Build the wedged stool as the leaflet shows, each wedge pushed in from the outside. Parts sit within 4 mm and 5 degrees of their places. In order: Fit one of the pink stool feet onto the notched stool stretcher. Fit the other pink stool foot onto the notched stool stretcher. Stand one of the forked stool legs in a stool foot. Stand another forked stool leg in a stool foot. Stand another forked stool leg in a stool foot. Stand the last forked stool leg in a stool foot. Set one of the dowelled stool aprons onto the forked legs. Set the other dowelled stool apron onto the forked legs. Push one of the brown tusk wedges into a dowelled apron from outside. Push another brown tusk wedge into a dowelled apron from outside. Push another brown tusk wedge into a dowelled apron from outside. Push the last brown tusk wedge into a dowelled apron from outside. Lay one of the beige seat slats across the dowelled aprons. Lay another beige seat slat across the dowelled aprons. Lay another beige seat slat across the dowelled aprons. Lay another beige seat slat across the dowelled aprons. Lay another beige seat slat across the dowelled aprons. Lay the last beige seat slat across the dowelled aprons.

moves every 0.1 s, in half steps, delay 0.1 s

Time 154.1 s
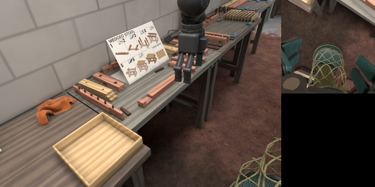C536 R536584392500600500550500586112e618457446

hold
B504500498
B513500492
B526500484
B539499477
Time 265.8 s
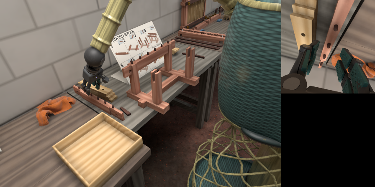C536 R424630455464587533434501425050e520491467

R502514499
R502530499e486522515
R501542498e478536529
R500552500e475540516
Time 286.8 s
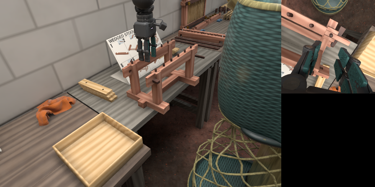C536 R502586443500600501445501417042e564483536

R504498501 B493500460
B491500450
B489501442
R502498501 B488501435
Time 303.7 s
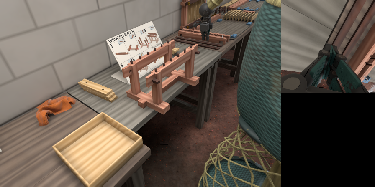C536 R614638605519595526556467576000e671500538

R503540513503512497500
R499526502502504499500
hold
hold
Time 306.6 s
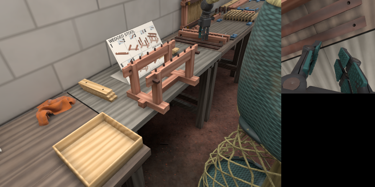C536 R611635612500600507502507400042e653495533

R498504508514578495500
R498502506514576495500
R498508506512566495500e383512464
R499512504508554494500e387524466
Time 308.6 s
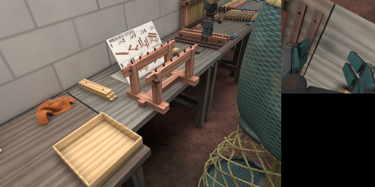C536 R612629582495598518455514412083e640473509

R498492365495456519500
R498496363493456519500
R501498362491456520500
R500498364491456518500e637500515
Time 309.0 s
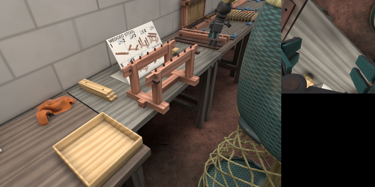C536 R612628556479597512481508402112e665466508

R502498366491456518500e625510518
R502500374490458516500e609518518
R501500385490464514500
R499500415493474511500
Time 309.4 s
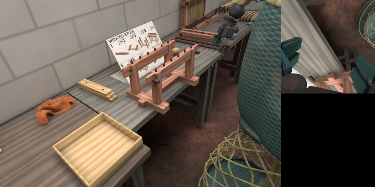C536 R613628525465594496515502401112e687468511

R499500448494482507500
R500500477
R500500494498498501500
hold
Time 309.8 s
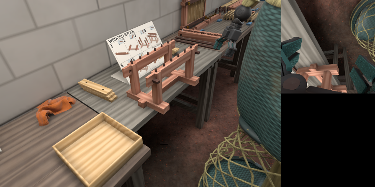C536 R613628518463592491523500403112e692470512

hold
B495500500
B483500500
B469500500
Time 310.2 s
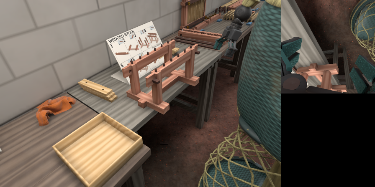C536 R613628517462592491523500403112e694470509

B460500499
B460500499
B469500499
B484500499
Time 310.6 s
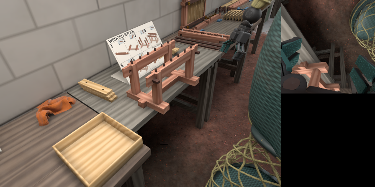C536 R621627500462592491523500403112e700470495

hold
hold
hold
hold
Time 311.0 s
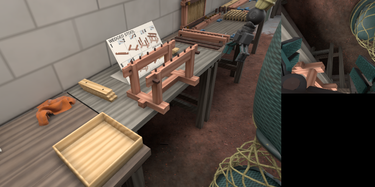C536 R622628500462592491522500403112e701470494

R501500498
hold
hold
hold
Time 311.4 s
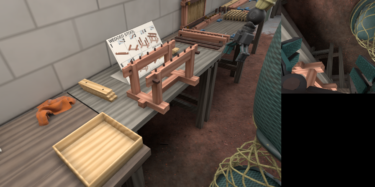C536 R622628500462592491523500403112e701470494

hold
R500502500
R500508500e500508500
R500516500e500516500
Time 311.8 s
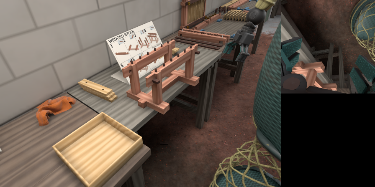C536 R622628500462592491523500403112e701471494

R498522499e501524498
R498526499e501528498
R500532500e502534499
R500538500e500540500
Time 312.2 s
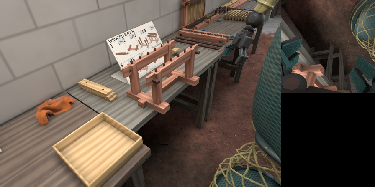C536 R621634500462592491523500403112e701477494

R500546500e497544503
R500550500e494546507
R499550498e494546507
R499546498e497544503
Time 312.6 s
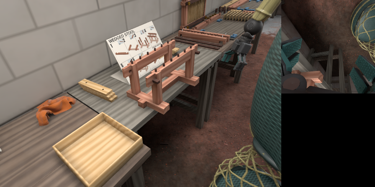C536 R622644500462592491523500403112e700487495

R500540500e502542499
R500540500e502542499
R500542500e500542500
R500544500e498542499
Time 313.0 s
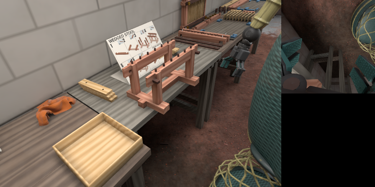C536 R622654500462592491523500403112e700497495

R500542500e500542500
R501538498e502540499
R501536498e502538499
R498536499e501538498
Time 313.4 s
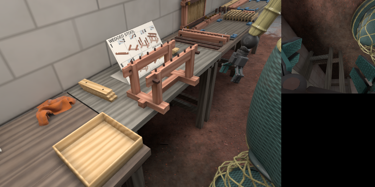C536 R622663500462592491523500403112e700506495

R498542499e498542501
R500542500e500542500
R500540500e502540499
R500542500e500542500
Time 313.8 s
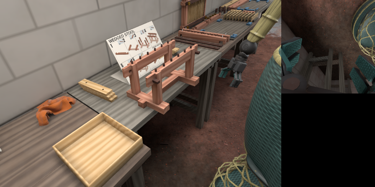C536 R622672500462592491523500403112e700515495

R500540500e500542500
R500540500e500540500
R500538500e500538500
R498538499e500538500
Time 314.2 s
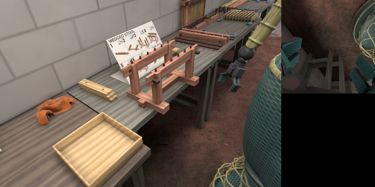C536 R622681500462592491523500403112e700524495

R498538499e501538498
R501542498e500542500
R501542498e500542500
R500542500e500542500
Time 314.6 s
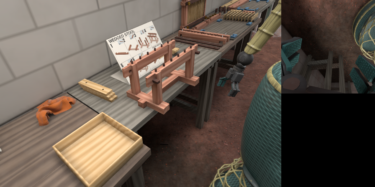C536 R622690499462592491523500403112e700533495

R500540500e501540498
R500540500e500542500
R500538500e501540498
R500542500e499542502
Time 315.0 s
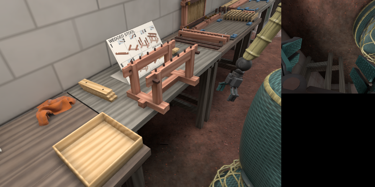C536 R622699500462592491523500403112e700542495

R500540500e500540500
R498540499e500542500
R498538499e501540498
R500540500e500540500
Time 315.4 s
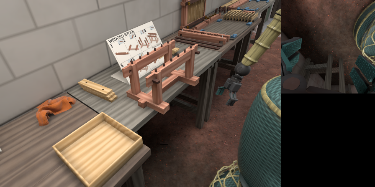C536 R621709500462592491523500403112e700551495

R500540500e500540500
R500540500e500540500
R500540500e500540500
R500540500e500540500
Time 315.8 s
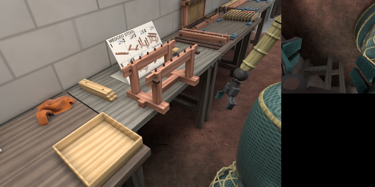C536 R622717500462592491523500403112e700559495

R500538500e501540498
R501536498e503538495
R501528498e507534489
R498522499e506528493
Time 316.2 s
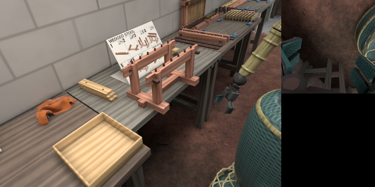C536 R622725499462592491523500403112e701568494

R498516501e502518499
R500512500e498510501
Re498504501
hold
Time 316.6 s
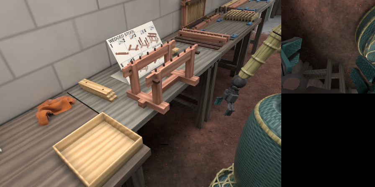C536 R622728500462592491523500403112e701570494

hold
hold
R500506500e499508502
R500516500e499518502
R498528499e500530500
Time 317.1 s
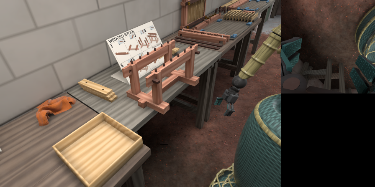C536 R622730500462592491523500403112e701572494

R498538499e500538500
R500546500e497544503
R500550500e494546507
R500548500e494546507
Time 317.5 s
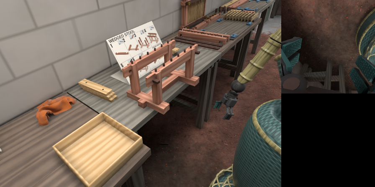C536 R621741500462592491523500403112e700581495

R500544500e497542503
R500538500e502540499
R500538500e502540499
R500540500e500540500
